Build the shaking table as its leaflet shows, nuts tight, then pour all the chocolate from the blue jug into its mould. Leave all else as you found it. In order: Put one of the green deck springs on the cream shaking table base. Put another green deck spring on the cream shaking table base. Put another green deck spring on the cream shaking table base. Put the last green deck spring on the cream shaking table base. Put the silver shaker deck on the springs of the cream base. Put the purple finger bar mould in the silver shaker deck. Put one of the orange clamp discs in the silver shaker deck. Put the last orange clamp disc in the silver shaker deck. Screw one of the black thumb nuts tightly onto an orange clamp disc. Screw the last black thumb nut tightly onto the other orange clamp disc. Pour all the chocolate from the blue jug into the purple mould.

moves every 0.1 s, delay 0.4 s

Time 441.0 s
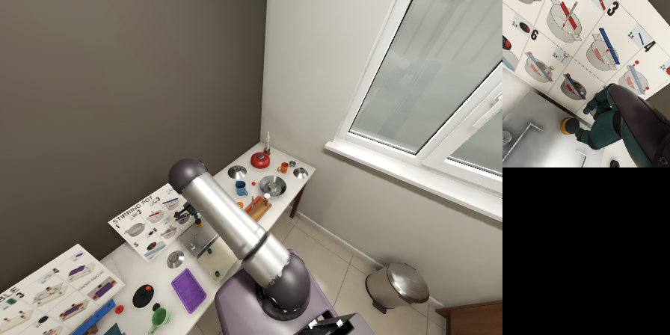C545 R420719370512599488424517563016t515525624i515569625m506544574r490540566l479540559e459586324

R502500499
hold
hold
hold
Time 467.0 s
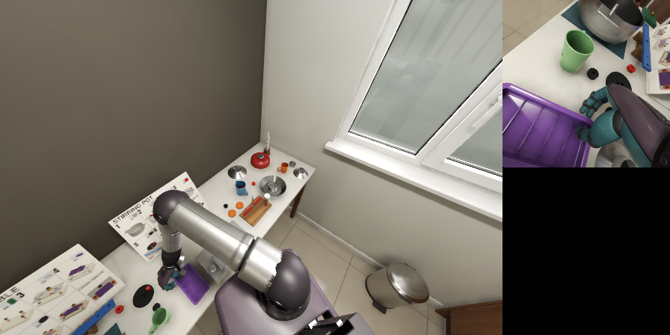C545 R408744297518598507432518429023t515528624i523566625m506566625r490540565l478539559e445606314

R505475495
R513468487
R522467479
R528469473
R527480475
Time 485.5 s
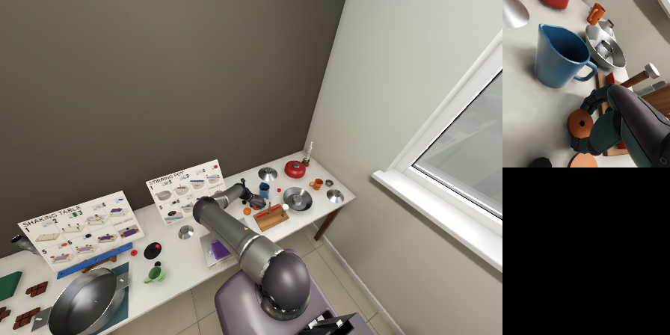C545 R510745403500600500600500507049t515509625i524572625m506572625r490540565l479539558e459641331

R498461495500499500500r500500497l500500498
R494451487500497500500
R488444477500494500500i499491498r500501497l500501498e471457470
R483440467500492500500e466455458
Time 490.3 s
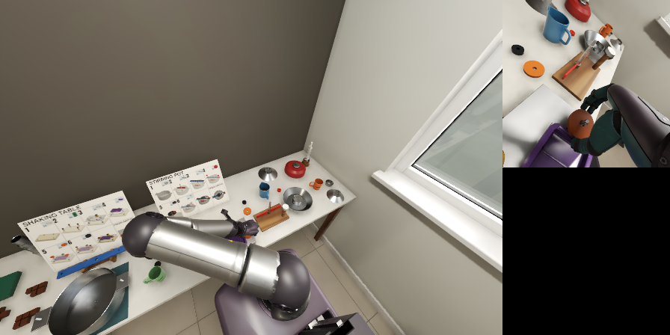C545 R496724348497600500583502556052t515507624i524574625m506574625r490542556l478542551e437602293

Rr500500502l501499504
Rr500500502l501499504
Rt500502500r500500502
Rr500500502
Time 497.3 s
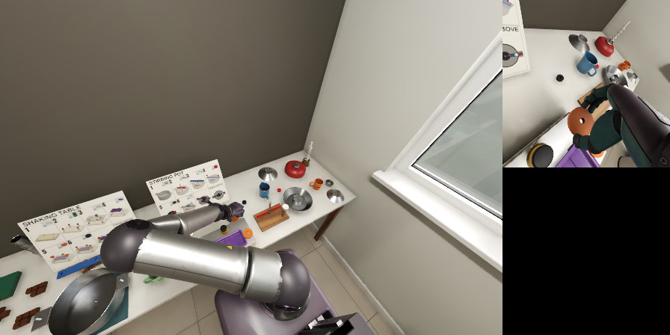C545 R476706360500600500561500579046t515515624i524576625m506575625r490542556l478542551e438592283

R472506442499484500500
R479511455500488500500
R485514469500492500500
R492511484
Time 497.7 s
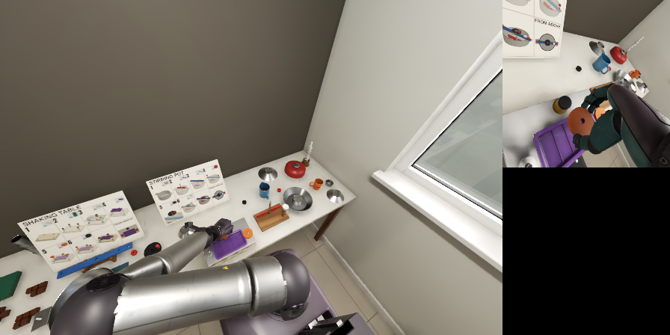C545 R463706336500600501542499591046t515515624i524576625m506575625r490542556l478542551e441588256

hold
hold
R501500500
hold
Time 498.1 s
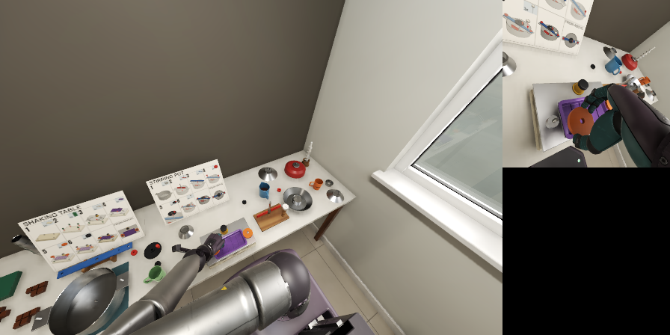C545 R455710321500600501528499596046t515515624i524576625m506575625r490542556l478542551e447592235

R500501500
R493504503499499501500
R486509506499499502500
R482512509498500502500
R482514508499500502500
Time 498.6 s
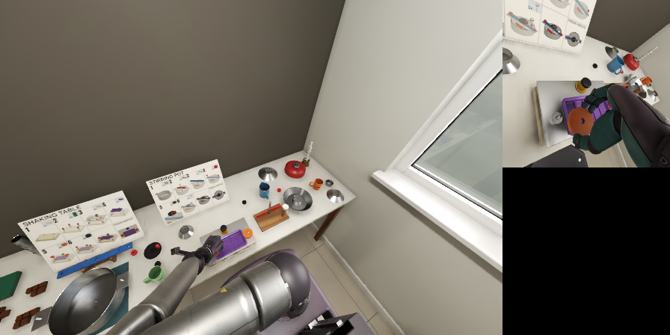C545 R455710320500600500528500596046t515515624i524576625m506575625r490542556l478542551e447593235

R488513506499500502500
R495511503
R500509501
R501509500
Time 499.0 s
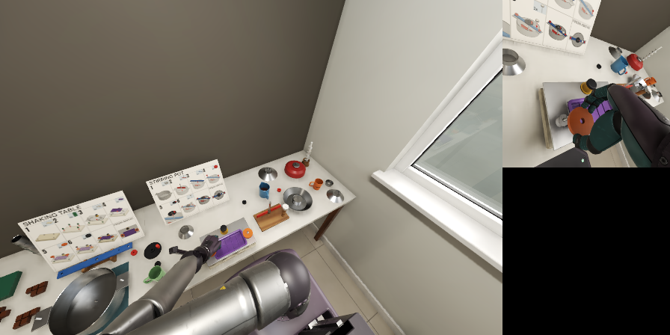C545 R451713322499600499527501596046t515515624i524576625m506575625r490542556l478542551e445594238

R501510500
R501512500
R501513500
R501513500
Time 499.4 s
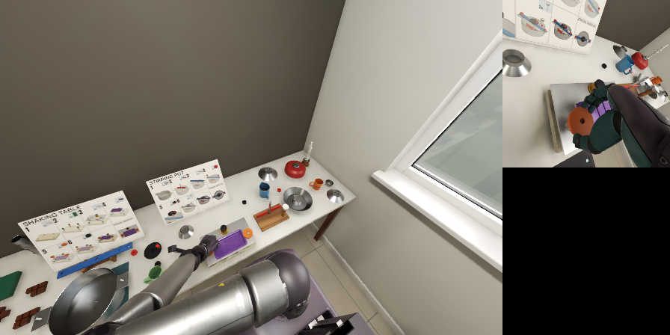C545 R448717323497600498527503596046t515515624i524576625m506575625r490542556l478542551e443597241

R501509500
hold
hold
hold
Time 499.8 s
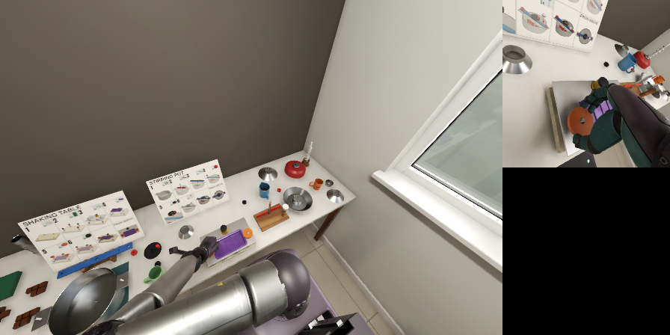C545 R448721323497600498527502596046t515515624i524576625m506575625r490542556l478542551e442601242

Rt501508499i500496499m500497499
Rt501500500i500499500m500499500
Rt500498500i500502500m500502500
Rt500496500i500505500m500504500
Rt500495500i500507500m500508500r500499502l500499501
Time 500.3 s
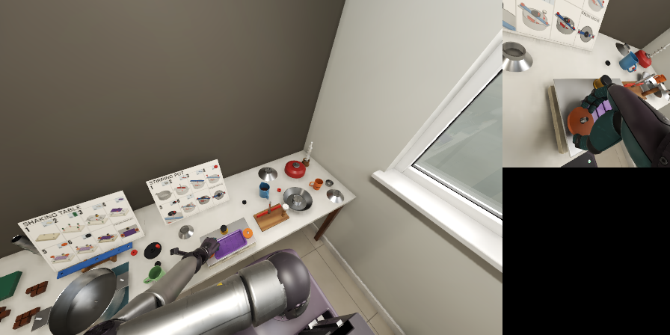C545 R448724323497600498527502596046t515515624i524576625m506575625r490542556l478542551e441603242

Rt500496500i500507500m500508501r500499506l501498505
R501500500t500499500i499506500m500508501r500500505l500499504
Rt500501500i500502500m500506501r500499503l501498504
Ri500499500r500500502l500499504
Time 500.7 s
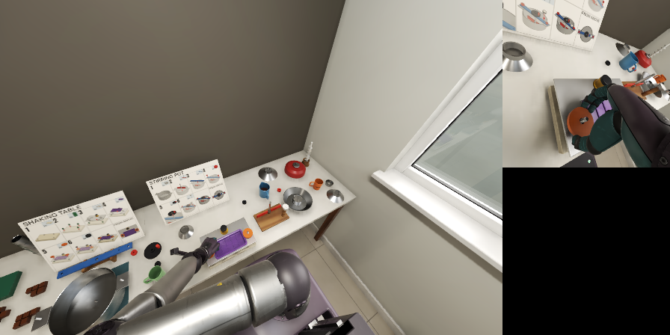C545 R448724323497600498527502596051t515512624i524578625m506577625r490542556l478542551e441603242

Rr500500502l501499504
Rr500500502l500501503
Rr500500502l501500502
Rm500502501r500500502l500500501
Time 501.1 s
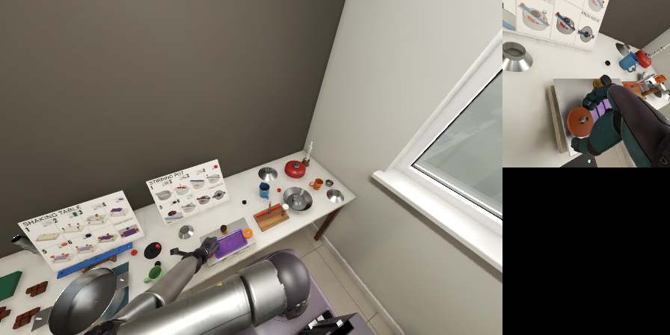C545 R448723323497600498527502596061t515509624i524585625m506584625r490541561l478539556e441603242

Rr500500502
R501496500m500501501
R501487500
R501478500m500499500
R501473500m500498500
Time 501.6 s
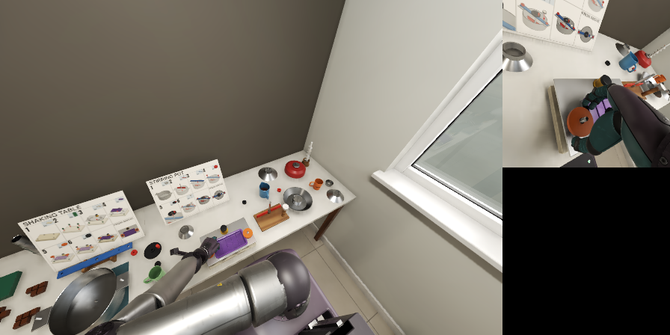C545 R448723323497600498527502596060t515510624i524584625m506585625r490541565l479539560e441603242

R501478500
R501486500
Rm500499499
hold
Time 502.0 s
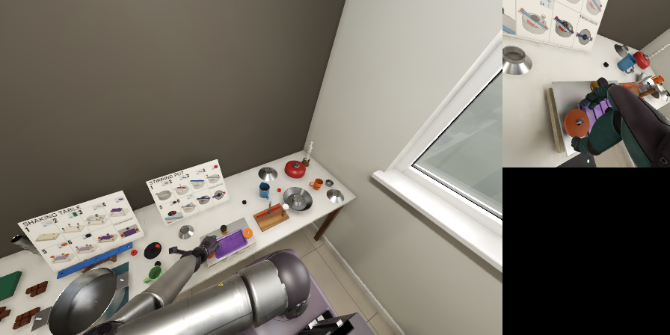C545 R448719323497600498527503596060t515510624i524584625m506586626r490541565l478539560e442600241

hold
R507494510500501500500t500505500i500495500m500495500
R512489522500503500500
R520482538500505500500t500505500i500495500m500495500
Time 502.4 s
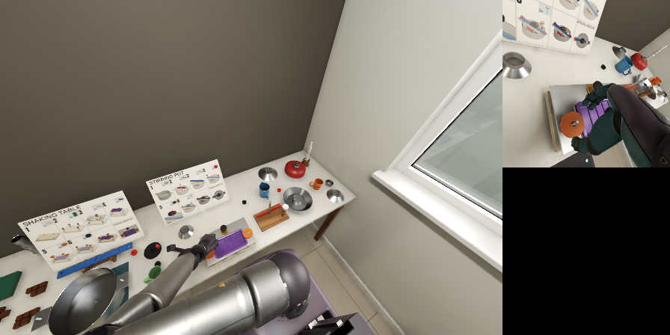C545 R448714323497600498527503596059t515510624i524584625m506584625r490541565l478539560e444595240

R525479550500506500500t500504500i500496500m500496500
R531479561501507499500t500504500i500498500m500498500
R535483567501508499500t501512498i499494499m500495499r500500498l501501498
R537489571501508499500t500503500i500498500m500498500r500499500l501500500
R538496572500508500500t500498500i500500501m500500501
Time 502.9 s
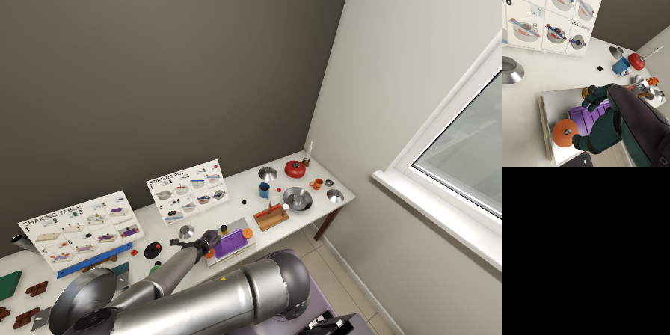C545 R451711330497600498530503595050t515514624i524579625m506579625r490541565l478539560e442591247

R538505572500508500500i500502501m500502501r500500502l500500501
R537513571501508500500i500501500
R537522569501508499500
R535529567501508499500
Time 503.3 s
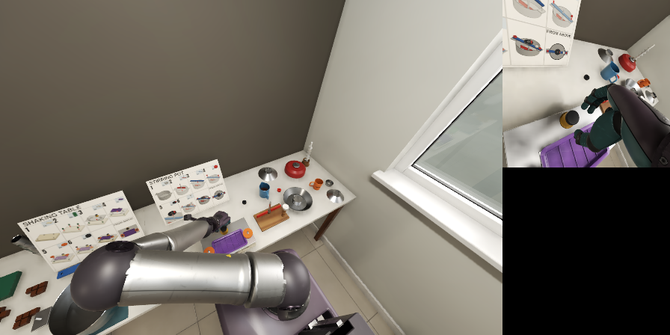C545 R463705355498600499540502592038t516522624i523574625m506574625r490540565l479539559e441584280

R534536565500508499500
R533540562501507500500e513553554
R531541557501507500500e515555547
R527539550501506500500e516555539
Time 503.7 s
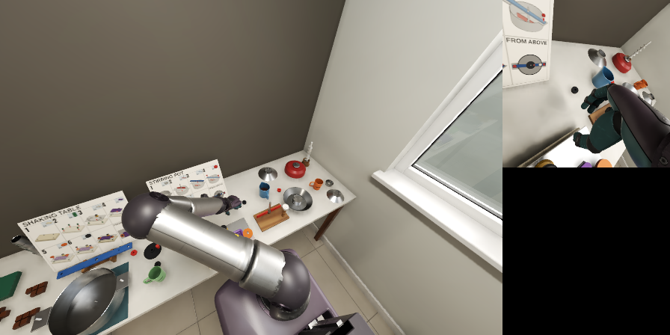C545 R476710379499600499548501588044t515517624i524576625m506576626r490540566l479539560e445592306

R519536535
R512531520501502500500
R505521508501501500500
R502510502
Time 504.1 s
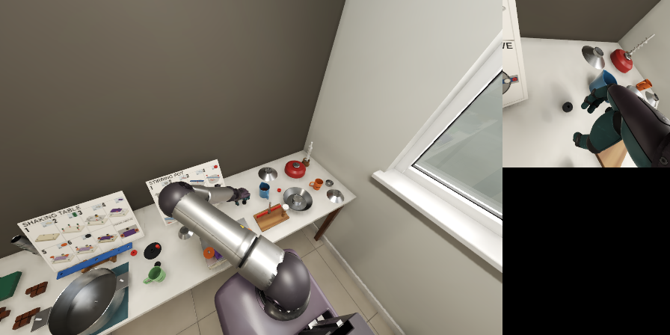C545 R486722398499600499555501584044t515517624i524576625m506576626r490540566l479539560e449605320

hold
hold
hold
hold
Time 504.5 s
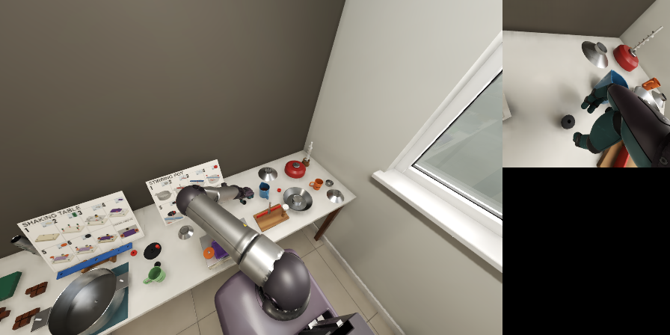C545 R490734408500600500558500581044t515517624i524576625m506576626r490540566l479539560e452619327

R497508502500501500500
R495517503
R495521503
R497519501
R500516500
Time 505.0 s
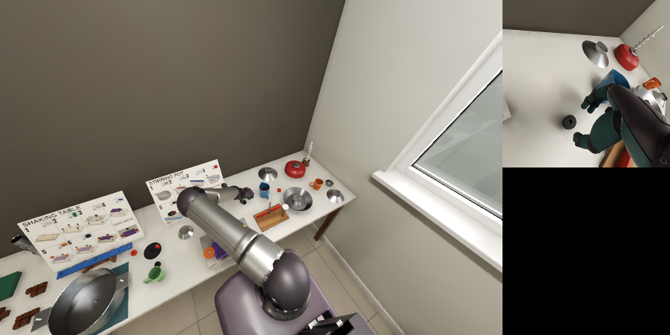C545 R491734408500600500558500581044t515517624i524576625m506576626r490540566l479539560e452620327

R501514500
R501509500
hold
hold
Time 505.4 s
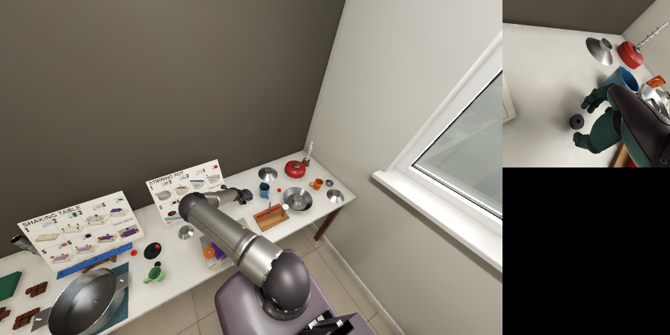C545 R489741409500600500559500581044t515517624i524576625m506576626r490540566l479539560e452629326

hold
Rt500505500i500495500m500495500
hold
Rt500505500i500495500m500495500
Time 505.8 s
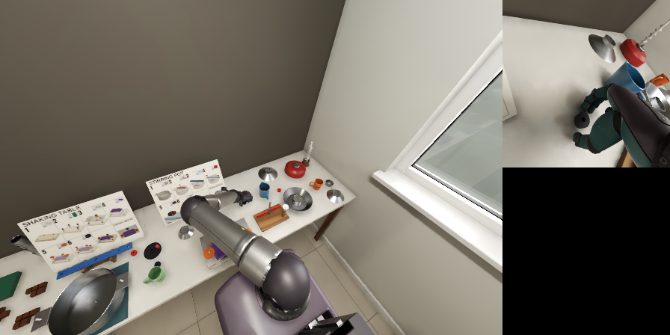C545 R489744409500600500559500581044t515517624i524576625m506576626r490540566l479539560e452631326

Rt500504500i500495500m500494500
Rt500504500i500495500m500495500
Ri500495500m500494500
Rt500504500i500495500m500494500
Rt500504500i500495500m500494500
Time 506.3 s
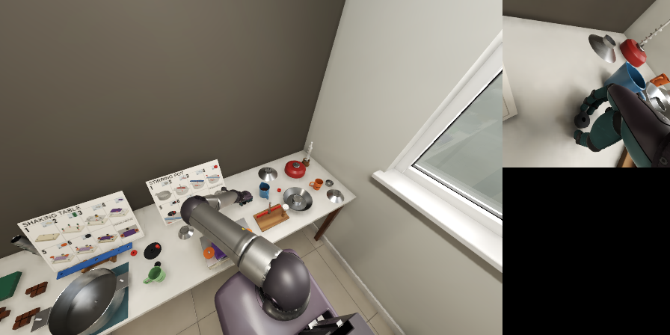C545 R489744409500600500559500581034t515522624i524571625m506571626r490540566l479539560e452631326

Rt500499500i500499500m500497500
Rt500505499i500498499m500498499r500500499
Rt500511497i499496498m500496497r500500497l500500497
Rt501516496i499494498m500494497l501500497
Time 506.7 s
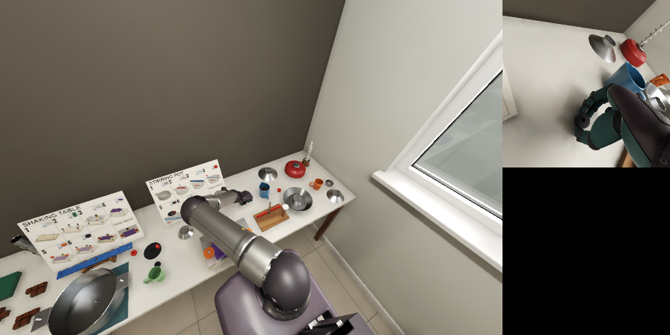C545 R489744409500600500559500581025t515525624i524566626m506565626r490540566l479539560e452631326

R501497500r500500497
R501491500i499493499r500500497l501501497
R501481499m500493498
R501470498i499492498r500500497
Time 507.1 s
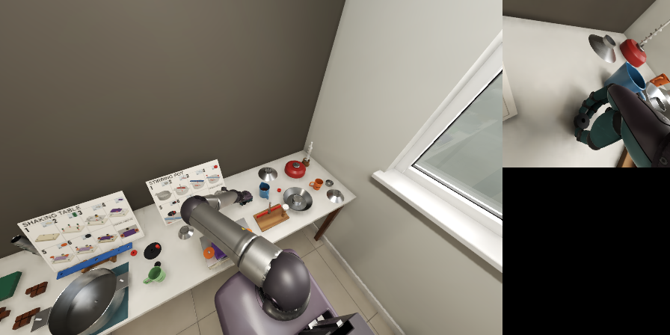C545 R489744409500600500559500581023t515525624i524564625m506563625r490540565l479539559e452631326

R502459490500502500500r500500497l500500498
R504448478500505500500
R506441465500508500500i499493498m499494497r500501497l500500498
R507437455500510500500
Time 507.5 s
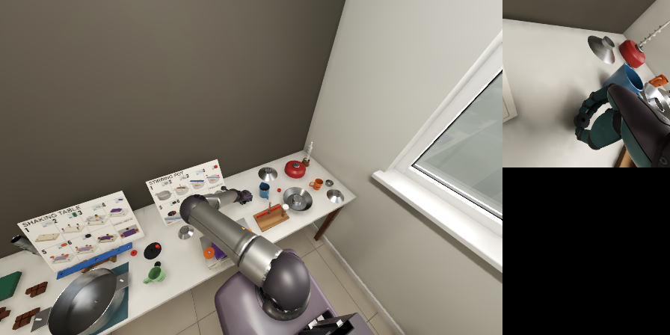C545 R489742409500600500559500581022t516527624i524564626m506563625r490540561l479540555e452629326

R508437449500512500500
R508439445499513500500r500501499l500501499
R509448440499514500500
R510462433499515500500
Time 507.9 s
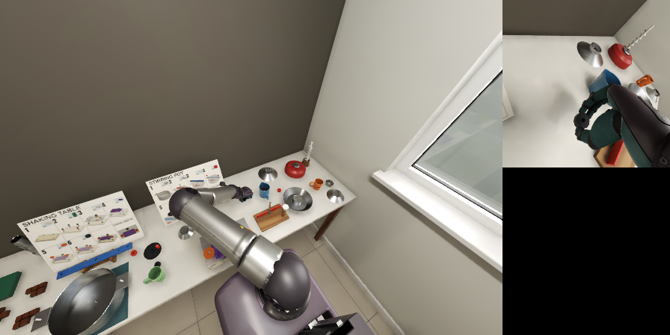C545 R489725403500600500563500578022t515527624i524564625m507562625r490540558l479540553e448613321

R512482427500516500500r499501499l500501499
R512502423500517499500
R512516425500517499500
R512522430499517499500
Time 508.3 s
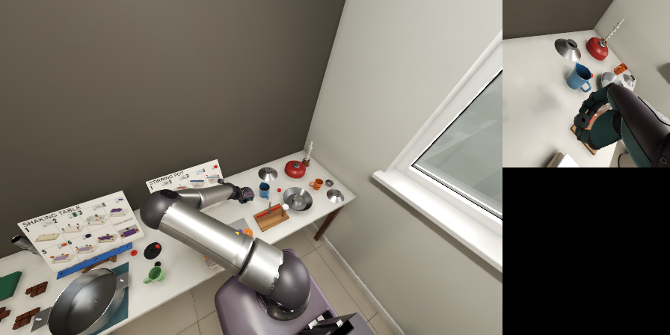C545 R492703382499600500575500566021t515527624i524564625m506562625r490542557l478541552e442593299

R510524443499514500500
R508525460499509500500
R505521477499505500500
hold
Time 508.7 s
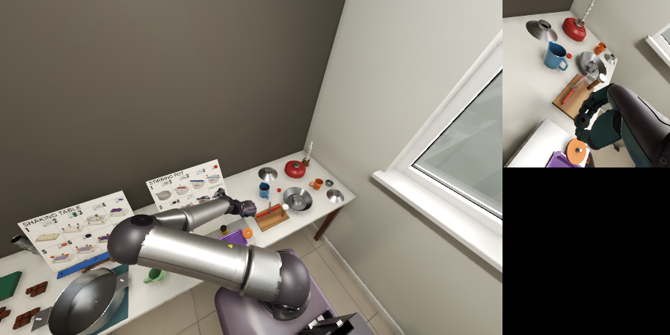C545 R495702360500600501585500553021t515527624i524564625m506562625r490542556l478542551e438594284

R501505497
hold
hold
hold
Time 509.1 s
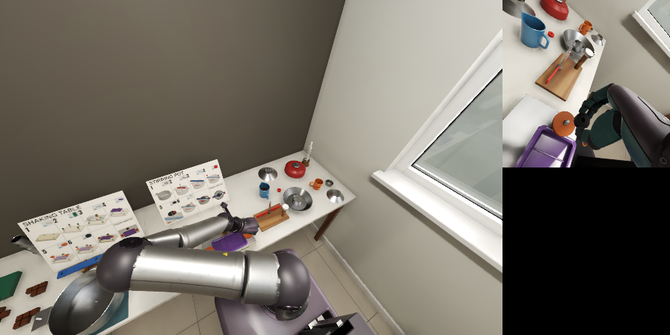C545 R497711344500600500591500541021t515527624i524564625m506562625r490542556l478542551e435600276

R498504507501500500500
R496508514
R496511514
R498510508501500500500
R500509503
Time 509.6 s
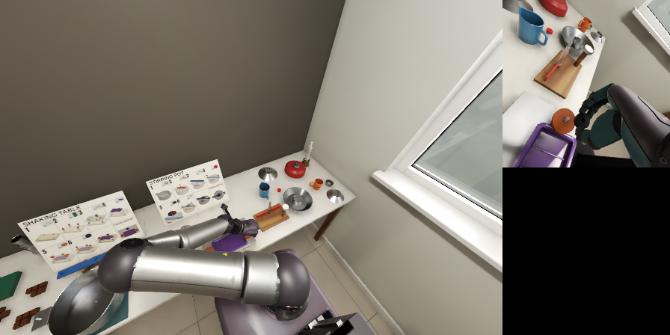C545 R497712343500600500591500540021t515527624i524564625m506562625r490542556l478542551e435602276

R501507500
hold
hold
hold
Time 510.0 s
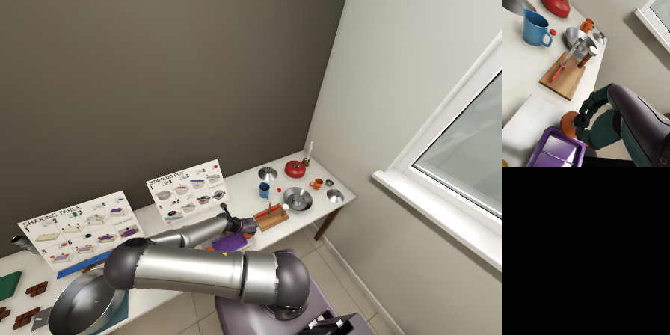C545 R496715347500600501592499540021t515527624i524564625m506562625r490542556l478542551e435605278

hold
R502502499
R502505500
R502506500
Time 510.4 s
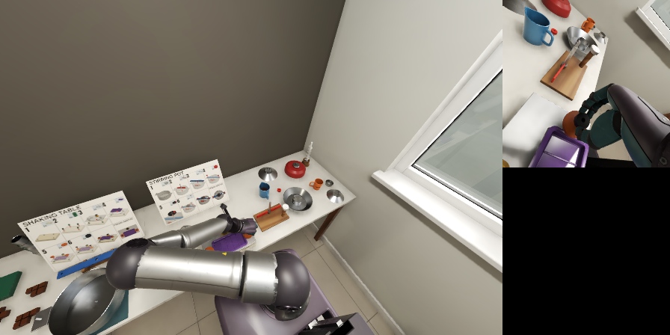C545 R496717347500600501591499540021t515527624i524564625m506562625r490542556l478542551e434607279

R501506500500501500500
R501504499500508500500m500495499r500501500
R500502499500518500500
R500500500500536500500
R500500500500553500500
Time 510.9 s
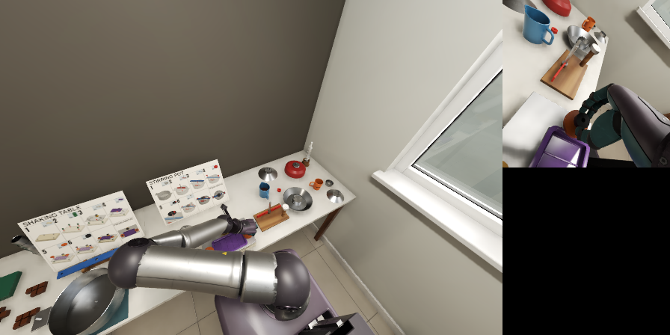C545 R496719347500600501591499540021t515527624i524564625m506562625r490542556l478542551e434608279

R500500500500565500500
R500500500500570500500
R500500500500571500500
R500500501500571500500
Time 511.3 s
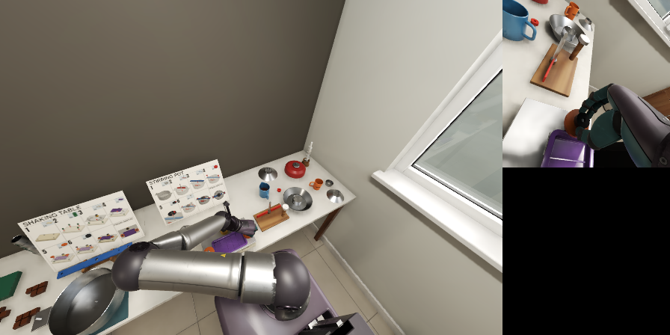C545 R495720347501600501599499514022t515527624i524564625m506563626r490543556l478542551e434613279

R500500501500571501500
R500500501500572501500
R500500501500572501500
R500500502500572501500
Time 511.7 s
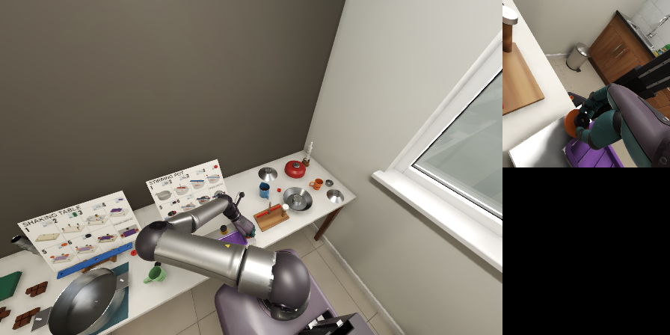C545 R495720347502600501570499429022t515527624i524564625m506563626r490543556l478542551e438618301

R500500502500571501500e535489548
R501500502500571502500
R501500502500570501500
R501500502500571501500e530484529
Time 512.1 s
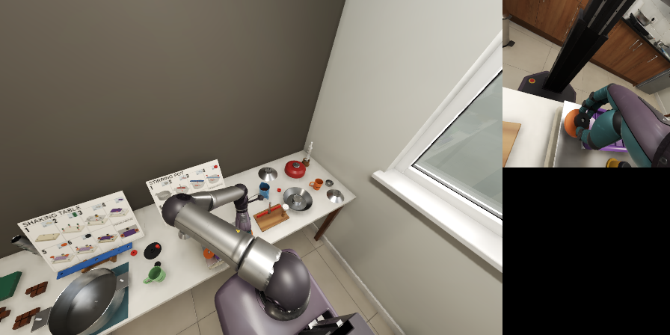C545 R495720347502600500503500400022t515527624i524564626m506563626r490543556l478542551e445616317

R501500501501570501500
R502500500501570500500
R502500500501570500500e519479512
R502500500500571500500
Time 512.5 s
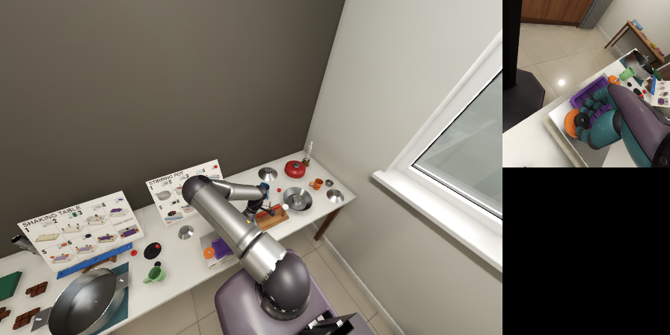C545 R494720348500600498420499441021t515527624i524564625m506562626r490543556l478542551e459610335

R502500500500571500500e509480502
R502500500501570500500
R502500499501570500500
R503500498501570499500e490479484
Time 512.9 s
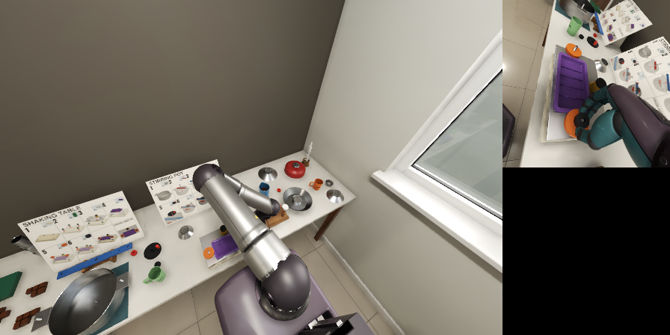C545 R495720348499600499401499511021t515527624i524564625m506562626r490543556l478542551e465605339

R502500498500569499500t503514497i498493498m500495498
R502500498500568499500
R502500498500564499500e469480459
R502500497500559499500
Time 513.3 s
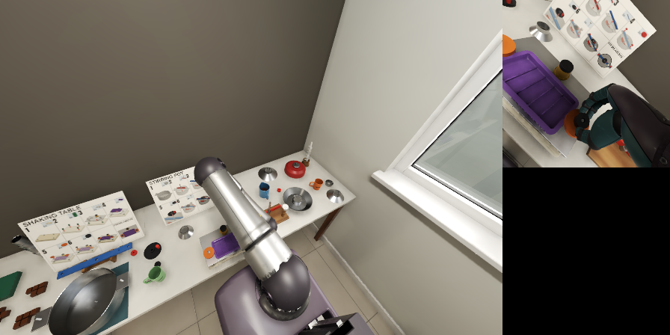C545 R495720348498600500443499582021t515526624i524563625m506562626r490543556l478542551e468597340

R501500497500552499500t500515496m500496498
R500500497500542500500
R500500498500532500500
R500500498500526500500
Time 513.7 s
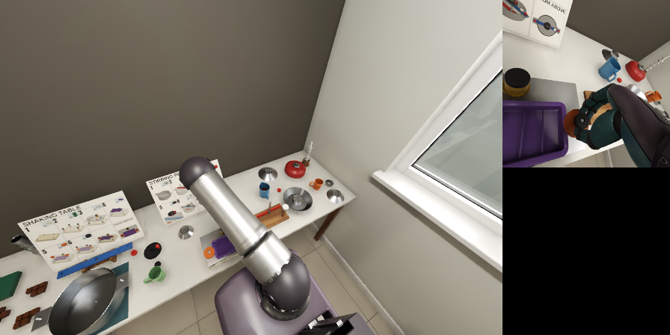C545 R496720348499600501519499598021t517526624i523564625m506561625r490543556l478542551e462589331

R500500499500524499500e481505471
R499500499501524500500e498497495
R500500499500520500500t500513497
R501500499500513500500
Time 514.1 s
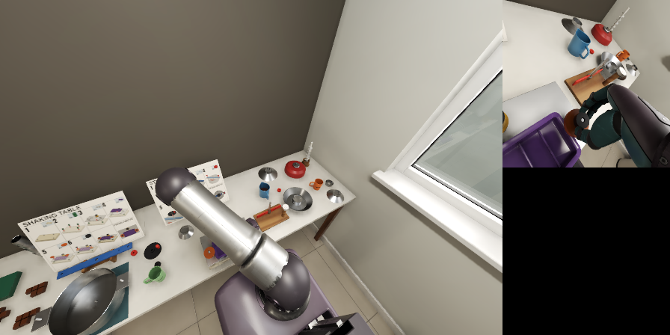C545 R496720347500600501564499577021t516527624i523564626m506562625r490543556l478542551e453586317

hold
hold
hold
hold
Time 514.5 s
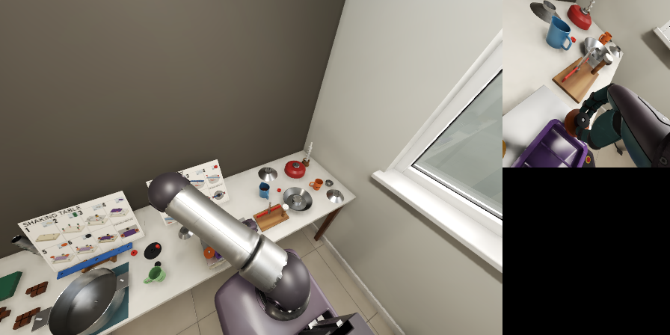C545 R496720347500600502581499558022t515527624i523564626m506563626r490543556l478542551e450586313

R501500500500516500500
R501500499500532500500
R500500499500547501500
R500500499500556501500
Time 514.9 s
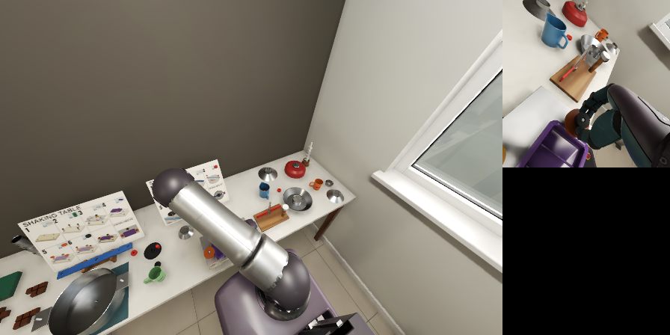C545 R496720347501600502583498556022t515527624i523564626m506563626r490543556l478542551e452585315

R499500498499564501500
R499500498499569500500t503513496m500493497e578510558
R499500499499571501500e597518560
R499500500499571501500e614526555
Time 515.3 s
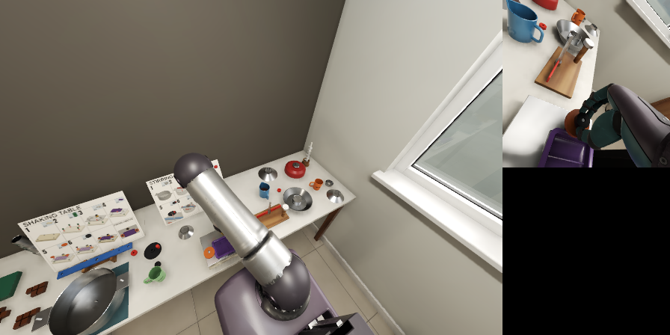C545 R495720347501600502599498512022t514527624i523564626m506563626r490543556l478542551e467582331

R499500501500571501500e621532542
R500500501500571500500e625537526
R500500501500571500500e625543510
R500500501500571500500e623541493
